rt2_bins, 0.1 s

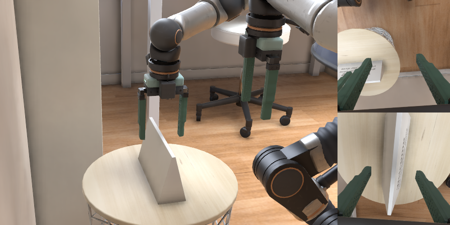R 488 -137 518, 1 0 -100, -100 -1 -1, 80. L 346 31 646, 0 0 -100, 0 100 0, 80. Camera 734 778 981, -25 -88 -40, -96 26 3

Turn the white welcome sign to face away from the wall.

0 123 127 146 128 128 128 0 128 128 128 128 128 128 0
